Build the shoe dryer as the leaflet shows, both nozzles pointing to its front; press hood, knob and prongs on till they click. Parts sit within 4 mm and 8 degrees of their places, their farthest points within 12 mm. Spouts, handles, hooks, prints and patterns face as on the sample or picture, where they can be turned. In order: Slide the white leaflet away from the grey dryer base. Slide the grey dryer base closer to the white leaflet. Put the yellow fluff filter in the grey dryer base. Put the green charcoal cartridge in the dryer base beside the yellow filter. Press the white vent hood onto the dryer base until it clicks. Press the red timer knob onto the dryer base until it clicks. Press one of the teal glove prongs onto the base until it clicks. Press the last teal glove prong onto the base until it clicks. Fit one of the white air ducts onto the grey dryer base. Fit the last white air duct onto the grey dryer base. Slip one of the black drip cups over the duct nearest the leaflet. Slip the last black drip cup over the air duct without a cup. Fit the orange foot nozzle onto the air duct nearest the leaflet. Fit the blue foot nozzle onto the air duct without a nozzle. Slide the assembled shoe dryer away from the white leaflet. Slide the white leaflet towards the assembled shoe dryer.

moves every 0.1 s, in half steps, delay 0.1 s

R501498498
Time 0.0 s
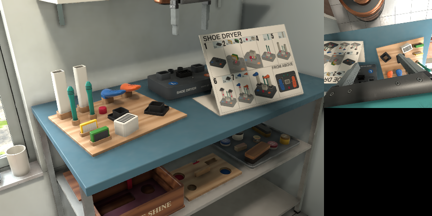C525 R520535475500600500422500437110

E499510
E496536
E492570
E488599
E487613
E488606
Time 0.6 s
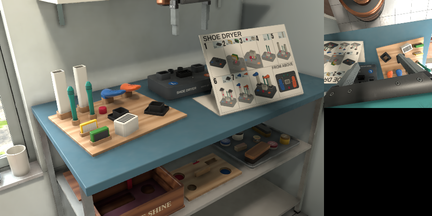C525 R520535475500600500422500437110

E491578
hold
hold
hold
hold
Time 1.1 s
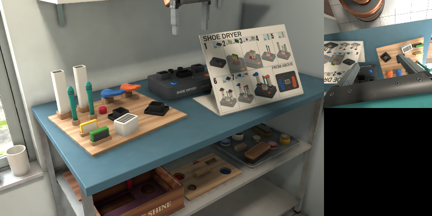C525 R520535475500600500422500437110

hold
hold
R503498500502500501460
R502502501504506501460
R502506507509512505460
R501514511516520505462
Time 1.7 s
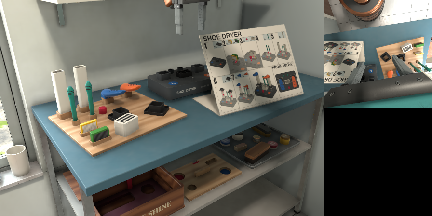C525 R520536475500600502421501439060

R501522518522526507500
R503526522530532507500
R503530524532536507500
R505532526535538505500
R506532526537538504500
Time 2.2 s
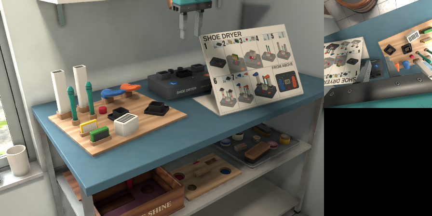C525 R520540479498599517411506454040

R505530527537538502500
R504530526536538502500
R507530528536538500500
R509530528536538498500
R510530527536538494500
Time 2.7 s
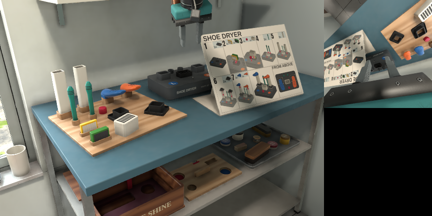C525 R521547485505591541402513483040

R510530526536538492500
R509530525535538490500
R511530525535538488500
R512530524534536484500
R513532523533536482500
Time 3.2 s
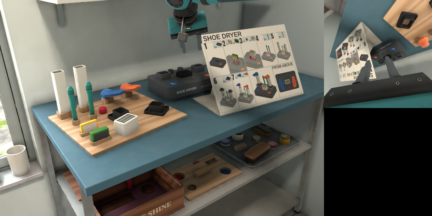C525 R523553490523579557403520511040

R513532523534536480500
R514530522533536478500
R515530521531536476500
R515530523528536475500
R516530520526536473500
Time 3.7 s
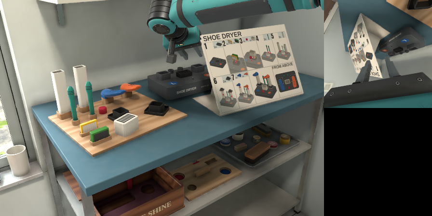C525 R525559494544563563411527536040

R516530521525536472500
R517532520524536468500
R517532520522534466500
R518532519520534465500
R519532518518534464500
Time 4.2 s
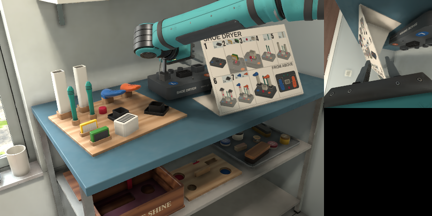C525 R528566498571540558430536561040

R521532518512534463500
R524530518509530463500
R527526518502526467500
R528520517498520473500
R527514514497514480500
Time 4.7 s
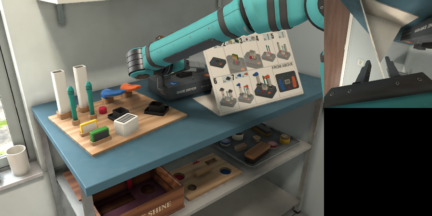C525 R532572502588519544452546575040

R524508511496508488500
R517504506
R512500503498502496500
hold
hold
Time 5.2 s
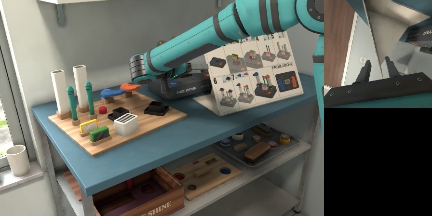C525 R535573503590515541458550575040

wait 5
R503496499
hold
hold
R520500505500502500500
R537506512502506501500
R555510517502508501500
R560512519502510501500
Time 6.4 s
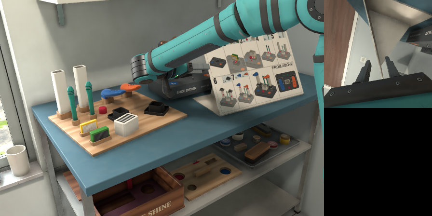C525 R537573504591515540458550576040

R552510517500508500500
R538508513500506500500
hold
hold
hold
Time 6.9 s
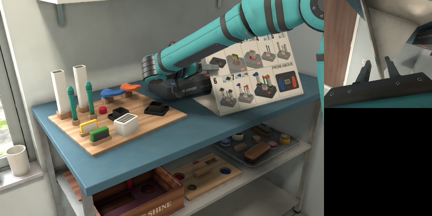C525 R545576507592515535462550578040

R503498499500502500460
hold
hold
hold
hold
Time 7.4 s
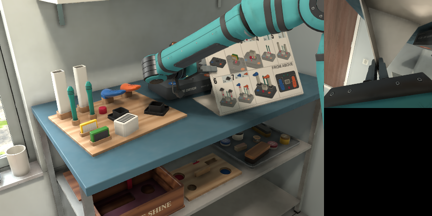C525 R546576507593515535463550578002

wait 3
R520498505499498502500
R538498513
R562498523499496502500
R577498528
R586498533502496501500
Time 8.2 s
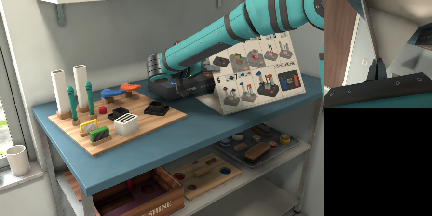C525 R552576510592515536462550578003

R589498533502496501500
R590498534501496498500
R588498534501496498500
R589498533501496498500
R589498533501496498500
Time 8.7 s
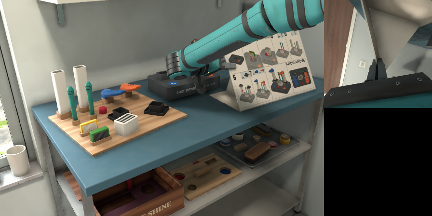C525 R568576516591516538459550576003

R589498534503496499500
R590498535501496498500
R591498534501496498500
R587498532501496498500
R580498529
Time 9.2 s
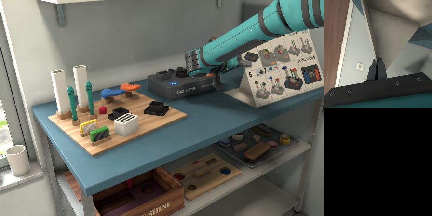C525 R585576523590516541457550575003

R571496525503496499500
R556496519
R537496512
R522496506
hold
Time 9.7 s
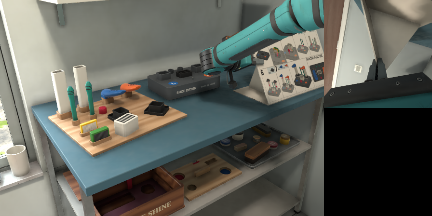C525 R595576527589516542456550575003

hold
hold
R501498498501500498500
hold
R501498498501500498537
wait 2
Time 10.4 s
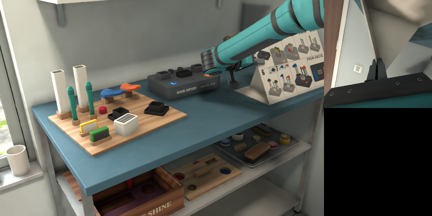C525 R595576527589516543456550574017

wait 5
R499496497
hold
hold
R481494489
R461492479
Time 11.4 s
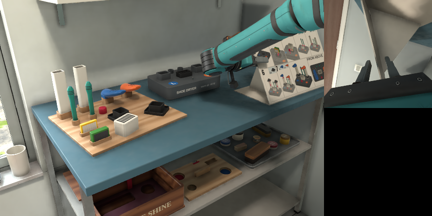C525 R595576527589515543456550575040

R429486467502500501500
R404484462504500505500
R381486474507504516500
R363492496510508527500
R355500521511514537500
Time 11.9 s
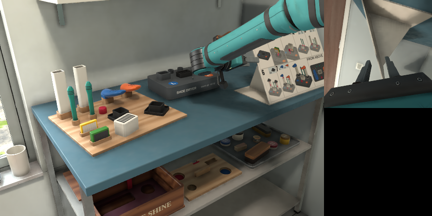C525 R583574522589516543455548576040

R351504541508516542521
R353508554505516547500
R356510563502514548500
R357512569501512549500
R358514572501512549500
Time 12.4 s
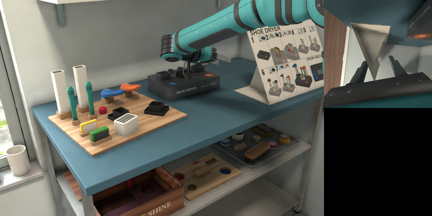C525 R555575529585538536452532582061

R358516576500510551500
R361518578500508551500
R368522578502506552500
R383526577504504549500
R408532569505504542500
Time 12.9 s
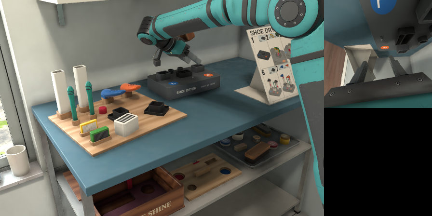C525 R526579545569566530450514585061

R439534557506502534500
R470532543506500525500
R493526528507500516500
hold
hold
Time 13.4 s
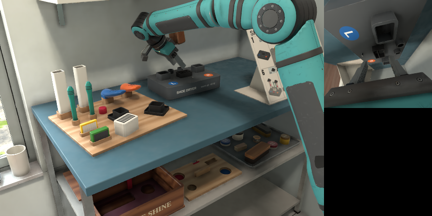C525 R516585554557576532449502586061

R502502501
hold
hold
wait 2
R511512504
R523528511
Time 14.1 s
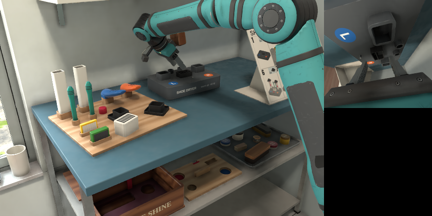C525 R516586555555577533450500586061

R534542517
R536546521
R532538516
R522526510
R513514505
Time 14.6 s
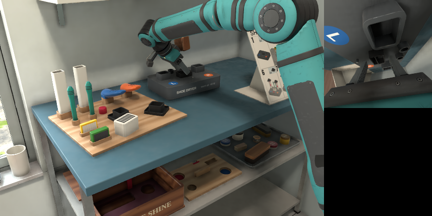C525 R522593558555577532450500586061

R506506501500500500460
R504502500500500500460
R503500499500500500460
R503500499500500500490
R503500499500500500490
R503500499500500500490
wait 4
R505496496
R507494492
R511492485
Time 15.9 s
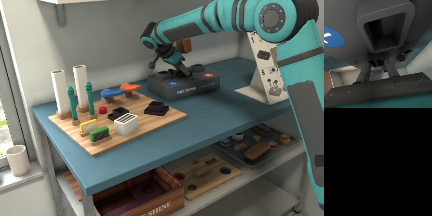C525 R523595559555577533450500586039

R514492480
R516492477
R518492473
R516492472
R516492472
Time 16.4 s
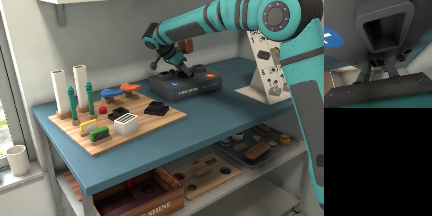C525 R524595557555577533449500586039

R515492471
R515492471
R515492471
R516492473
R514492473
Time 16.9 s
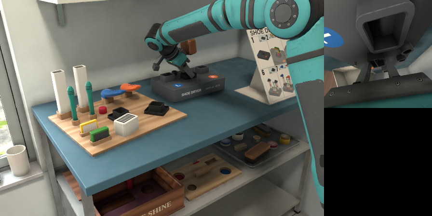C525 R527595552555577533449499586039

R514492473
R515492471
R515490471
R515490471
R513490473
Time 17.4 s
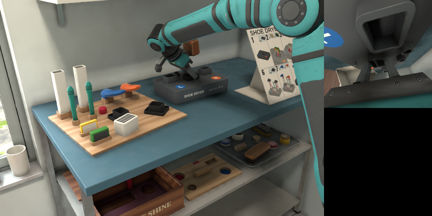C525 R530595548555577533449500586039

R513490473
R513490473
R514490473
R514490473
R513490473
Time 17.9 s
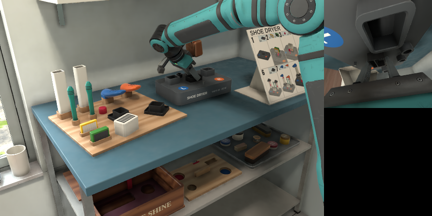C525 R532595544555577533449500586039

R513490473
R514490473
R514490473
R514490473
R513490473
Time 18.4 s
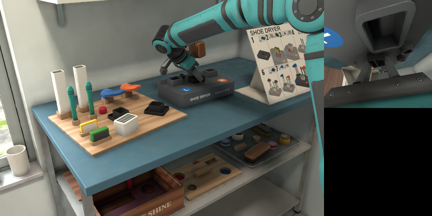C525 R535595539555577533449500586039

R513490473
R513490473
R513490473
R513490473
R515490474
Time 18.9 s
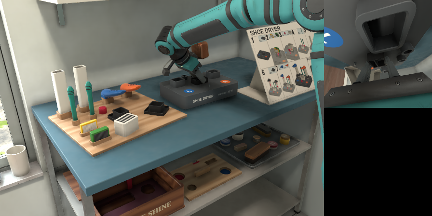C525 R537595535555577533449500586039

R514490473
R515490474
R514490473
R514490473
R513490475
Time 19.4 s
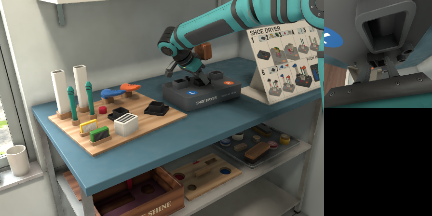C525 R539595531555577533449500586039

R512490475
R512490475
R512490475
R513490478
hold
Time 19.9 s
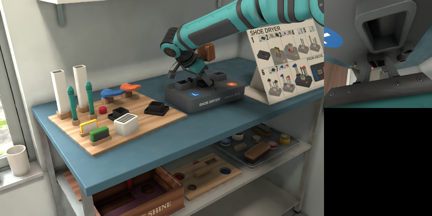C525 R542595526555577533449500586039

hold
R501488494
hold
hold
R501492498500500500520
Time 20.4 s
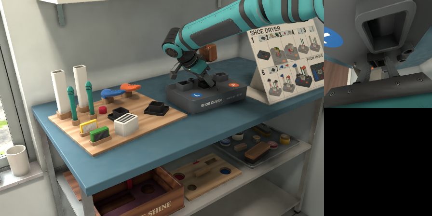C525 R543595525555577532450500586039

R501496498
hold
hold
hold
hold
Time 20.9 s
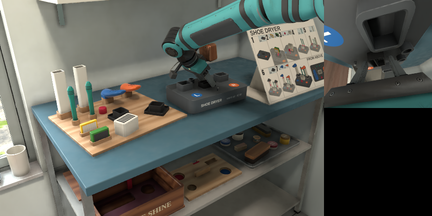C525 R543595525555577532450500586059

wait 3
R491484492
R477466484
R455442469502494501500
R434426454500486500500
R416426441503474499500
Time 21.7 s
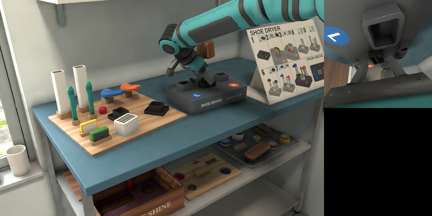C525 R538589522554577534448500585059

R405438430501462498519
R400458427501454498500
R401474425500450500500
R404484428500448500500
R406492427499448501500
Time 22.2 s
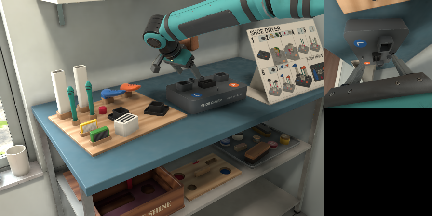C525 R519580509544576548426500568078

R407496428499448501500
R406498427500448503500
R407500426501448502500
R407502425501448502500
R408502425500448500500
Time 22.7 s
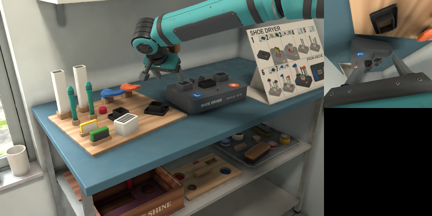C525 R501581495525576560408500539078

R408502426498448501500
R409504426498448501500
R409506423498448501500
R407508423500446502500
R407508424500446502500
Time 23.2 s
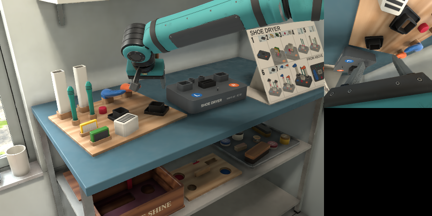C525 R485581483507576564400501510078

R407508424500446502500
R407508423498448502500
R406510422498448502500
R407512421500448500500
R406516422500448500500
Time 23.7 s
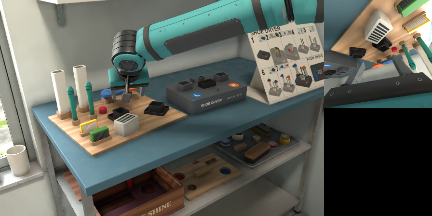C525 R465583467482576562404500472078

R405520425500448500500
R404524429499450502500
R407528439499452502500
R418534455499460502500
R431538475499468502500
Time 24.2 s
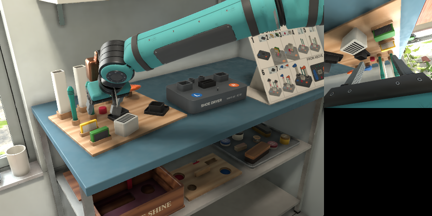C525 R449588454465576555416501446078

R451536491499480502500
R469528502499488502500
hold
hold
hold
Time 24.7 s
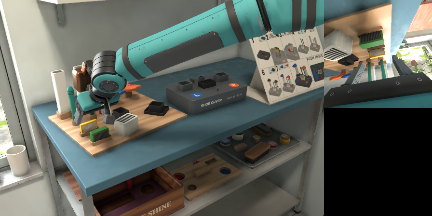C525 R441594453459576550423500436078

R502498501
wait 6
R504496501
hold
hold
R497510510
R488526521
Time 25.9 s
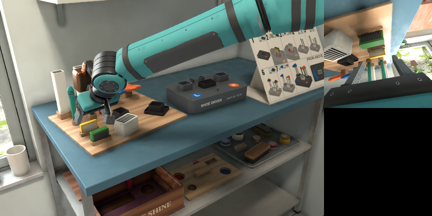C525 R441594453459576550423500436078

R480542530
R478546533
R483536527
R489522517
R495510509
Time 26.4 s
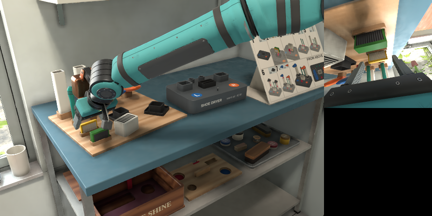C525 R437601458459576550423500436078

R498506506500500500460
R499504504500500500460
R500502503500500500460
R502500501500500500460
R500500500500500500490
